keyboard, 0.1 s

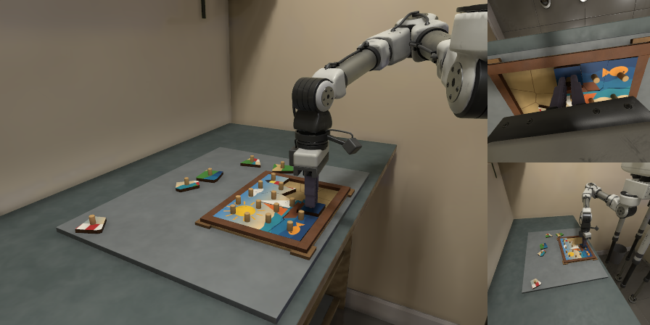R 141 339 678, 4 100 -2, -42 0 -91, 10. Base. Camera 390, -1 35 94, 100 1 0

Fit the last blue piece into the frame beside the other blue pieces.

> f2 x10
